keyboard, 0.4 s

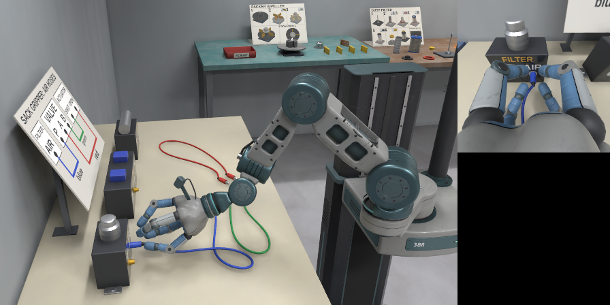R -207 670 888, -92 37 -14, 15 66 73, 34, tips 0 -26 157, 26 0 157, 0 27 157, -30 0 158. Base. Camera 747, 0 45 89, 100 0 0

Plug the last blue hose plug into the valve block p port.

> d46 r25 w30 e4 l2 x1 ring 2 0 0
